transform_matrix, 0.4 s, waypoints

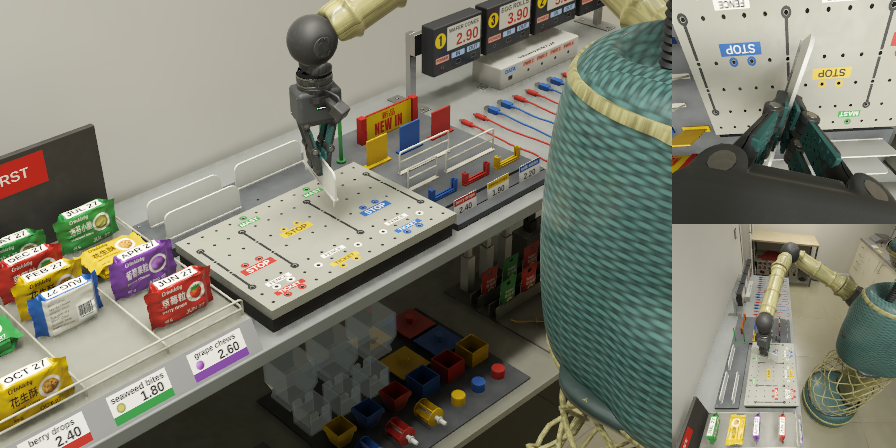R 675 78 95, 0 0 -100, 38 92 0, 3. Camera -571 1155 975, 64 -57 -52, -68 -73 -4
matrix: -0.925 0.381 0.000 0.675 0.381 0.925 0.002 0.078 0.001 0.002 -1.000 0.095; gripper: 0.003

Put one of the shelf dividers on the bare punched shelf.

matrix: -0.998 0.065 -0.010 0.635 0.065 0.998 -0.001 0.089 0.010 -0.002 -1.000 0.076; gripper: 0.000
